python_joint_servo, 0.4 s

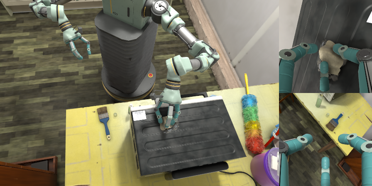R joints 66 44 -54 131 -125 79 -95, 439 -40 264, 29 71 -64, 91 -42 -5, 55, tips 0 -36 147, 31 18 147, -31 18 147. L joints 70 71 -46 104 -159 100 -103, 576 521 334, 70 29 -65, 4 -93 -36, 37, tips 0 25 147, 22 -13 147, -24 -17 148. Torso joints 251. Camera 868 501 1068, -43 -18 -89, -49 87 6
right.servo_j([1.156, 0.767, -0.942, 2.292, -2.176, 1.372, -1.653])
right.gripper.move(0.055)
right.move_thumb(0.000, -0.036, 0.147)
right.move_index(0.031, 0.018, 0.147)
right.move_middle(-0.031, 0.018, 0.147)
left.servo_j([1.221, 1.238, -0.795, 1.821, -2.767, 1.743, -1.802])
left.gripper.move(0.037)
left.move_thumb(0.000, 0.025, 0.147)
left.move_index(0.022, -0.013, 0.147)
left.move_middle(-0.024, -0.017, 0.148)
torso.move(0.251)

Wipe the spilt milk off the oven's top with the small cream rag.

right.gripper.move(0.056)
left.servo_j([1.217, 1.223, -0.790, 1.744, -2.741, 1.692, -1.833])
left.gripper.move(0.038)
left.move_middle(-0.029, -0.009, 0.148)
